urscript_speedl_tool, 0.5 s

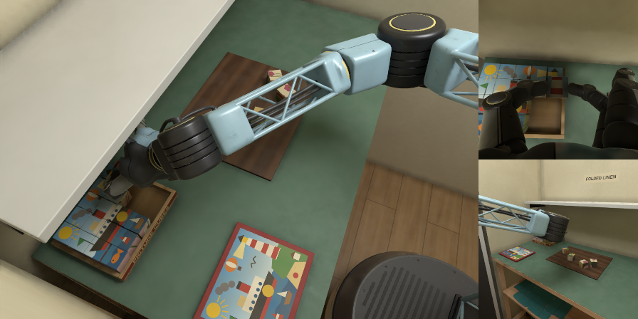R -250 638 390, -64 70 31, 41 -2 91, 32, tips 0 -29 158, 30 111 168, 0 26 160, -30 111 168. Camera 738, 1 84 54, 100 -1 0

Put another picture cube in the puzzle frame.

speedl(in_tool([-0.024, -0.006, 0.021, -0.02, 0.00, 0.03]), a=5)
rq_move(227)
set_thumb([0.000, 0.000, 0.000])
set_index([0.000, 0.000, 0.000])
set_middle([0.000, 0.000, 0.000])
set_ring([0.000, 0.000, 0.000])
